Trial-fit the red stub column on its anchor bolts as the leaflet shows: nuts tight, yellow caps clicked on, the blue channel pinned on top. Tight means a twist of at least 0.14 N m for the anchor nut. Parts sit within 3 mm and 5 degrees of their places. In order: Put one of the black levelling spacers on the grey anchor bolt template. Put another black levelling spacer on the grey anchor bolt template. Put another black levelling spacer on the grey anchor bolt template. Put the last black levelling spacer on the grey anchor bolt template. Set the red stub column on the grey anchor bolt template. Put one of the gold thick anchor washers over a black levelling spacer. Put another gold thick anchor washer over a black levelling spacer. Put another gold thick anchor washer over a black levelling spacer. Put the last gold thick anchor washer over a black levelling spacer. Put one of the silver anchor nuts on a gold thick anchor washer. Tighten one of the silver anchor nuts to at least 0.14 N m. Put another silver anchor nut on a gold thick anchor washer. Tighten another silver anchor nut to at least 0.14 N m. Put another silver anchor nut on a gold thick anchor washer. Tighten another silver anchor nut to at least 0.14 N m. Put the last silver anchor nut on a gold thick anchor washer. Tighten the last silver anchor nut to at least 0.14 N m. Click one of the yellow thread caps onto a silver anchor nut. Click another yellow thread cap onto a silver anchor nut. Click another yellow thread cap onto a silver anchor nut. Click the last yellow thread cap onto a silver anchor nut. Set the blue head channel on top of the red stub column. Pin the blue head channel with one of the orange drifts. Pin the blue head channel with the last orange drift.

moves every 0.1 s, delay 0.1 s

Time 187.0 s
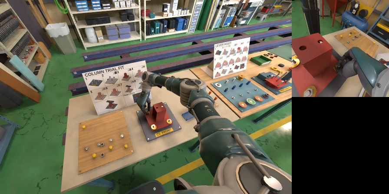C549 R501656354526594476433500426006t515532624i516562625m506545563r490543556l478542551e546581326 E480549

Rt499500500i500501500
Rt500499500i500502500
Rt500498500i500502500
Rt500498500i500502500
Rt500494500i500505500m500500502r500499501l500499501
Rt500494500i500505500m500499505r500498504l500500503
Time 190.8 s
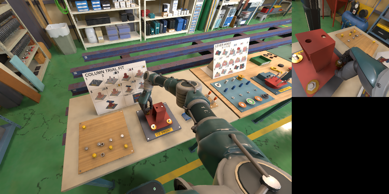C549 R503658359525594476433499426022t515524624i514577626m507544575r490540566l479539560e542583326 E480549

R496499505i501490499
R485499488i501492499
R474499472i500499500e516498500
R483499474i500502500
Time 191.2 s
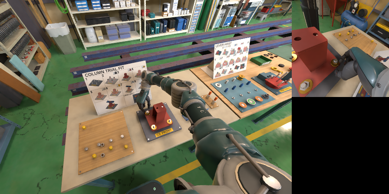C549 R497658357525594476433500426017t515524624i515567625m507544575r490540566l479539560e537583325 E480549

R499498485i500503500
R508499492
R511500492
R510501489t506501500
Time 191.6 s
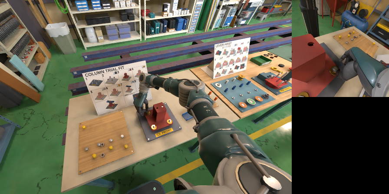C549 R497657352525594477433500426020t509522624i515570625m507544575r490540566l479539560e545582325 E480549

R508501485t509502500
R505500485t510506500
R504499490t508509500
R515499508t503508500
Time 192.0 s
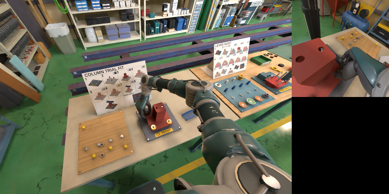C549 R500657347526594477433500426021t517521624i515570625m507544575r490540566l479539560e551582324 E480549

R525500524t499502500
R516500522t496499500
R500500511t496498500
R490499504
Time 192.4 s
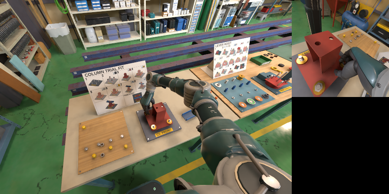C549 R507658355525594476433499426018t516525624i516571625m507544575r490540566l479539560e550582324 E480549

R487499505t499499500
R488499510
R491499511
R494499498i499491500
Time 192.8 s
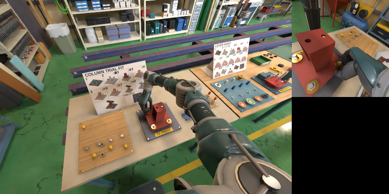C549 R502658359525594476433499426022t515523624i515577626m507544575r490540566l479539560e542583326 E480549

R495499483i500491499e519496500
R498499483i500493499
Ri500499500
Ri500502500
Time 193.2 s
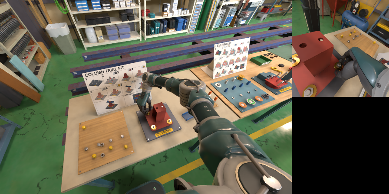C549 R501658354526594477433500426017t515523624i515567625m507544575r490540566l479539560e545582325 E480549

hold
R499499498i500502500
hold
R507499498
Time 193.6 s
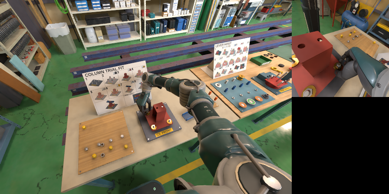C549 R501658354526594477433500426019t515523624i515570625m507544575r490540566l479539560e545582325 E480549

R520499499
R521499500
R507499503
R493499504
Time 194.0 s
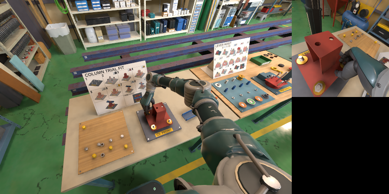C549 R507658355525594477433500426019t515523624i515571625m507544575r490540566l479539560e550582325 E480549

R486499504
R486499507
R490499511
R494499512i499494499
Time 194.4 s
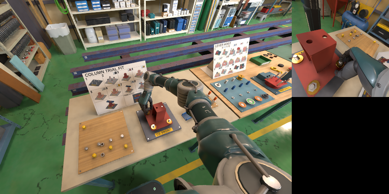C549 R503658358525594476433499426022t515523624i515576626m507544575r490540566l479539560e543583326 E480549

R497499509i500491499
R491499497i500491499
R478499478501500500500i501493499
R478498472i501500500
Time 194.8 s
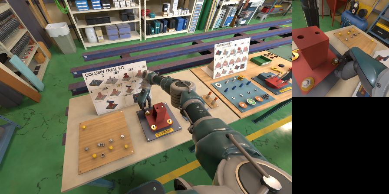C549 R499658359525594476433500426018t515523624i515568625m507544575r490540566l479539560e536583325 E480549

R491498480i500502501e514498500
R503499489i500503501e511497501
R510500493
R512500491t505502500
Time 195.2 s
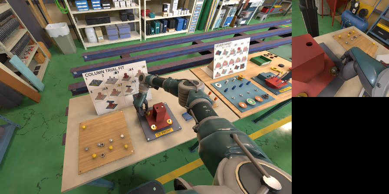C549 R496657352525594478433500426020t510522624i515570626m507544575r490540566l479539560e545582325 E480549

R510500486
R506501484t509505500
R503500486t508509500
R508499500t505510499
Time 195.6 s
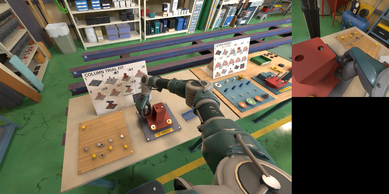C549 R500658348525594477433500426023t516519625i515570626m507544575r490540566l479539560e551582324 E480549

R521499519t500504500
R522500524t497499500
R509500515
R495499506
